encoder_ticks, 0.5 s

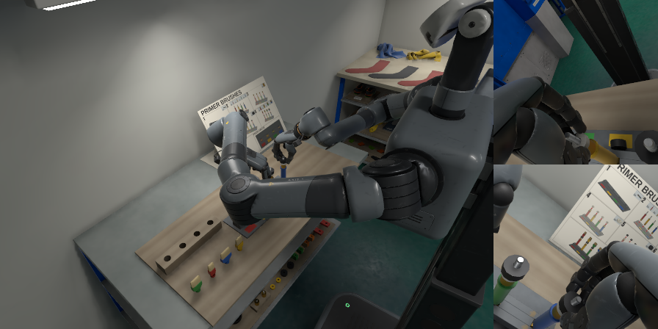R joints 33 49 -57 130 17 -92 81, 492 -94 156, 0 1 -100, 99 -13 0, 19, tips 16 29 123, 25 67 124, 6 63 123, -14 42 56. L joints 66 40 -63 84 113 -94 -96, 509 65 149, 0 -1 -100, 88 48 -1, 15, tips 16 -31 123, 25 -62 125, 6 -62 124, -13 -42 57. Torso joints 751. Camera 38 711 875, 48 -61 -63, -81 -58 -6
2424,2603,1399,3531,2242,1003,2969,19,16,29,123,25,67,124,6,63,123,-14,42,56,2800,2504,1335,3006,3336,978,958,15,16,-31,123,25,-62,125,6,-62,124,-13,-42,57,751

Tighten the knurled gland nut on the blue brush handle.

2440,2506,1390,3481,2196,831,3116,27,16,24,123,25,72,125,6,69,124,-14,42,58,2827,2451,1317,2962,3312,884,825,24,16,-25,123,25,-69,125,6,-69,124,-13,-41,58,751
